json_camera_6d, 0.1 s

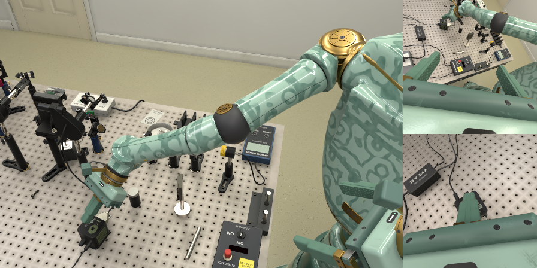R -303 223 964, -55 83 9, -69 -51 51, 0. L 185 119 534, -52 -1 85, 70 -58 42, 110. Camera 933, 0 -71 -71
{"right": {"position": [-0.303, 0.223, 0.964], "rotation": [-0.470, -0.216, -0.856, -0.691, -0.513, 0.509], "gripper": 0.000}, "left": {"position": [0.185, 0.119, 0.534], "rotation": [-0.493, -0.814, -0.307, 0.697, -0.580, 0.422], "gripper": 0.110}}

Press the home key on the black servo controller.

{"right": {"position": [-0.312, 0.232, 0.970], "rotation": [-0.466, -0.221, -0.857, -0.689, -0.517, 0.508], "gripper": 0.000}, "left": {"position": [0.186, 0.119, 0.534], "rotation": [-0.492, -0.815, -0.307, 0.697, -0.580, 0.422], "gripper": 0.110}}
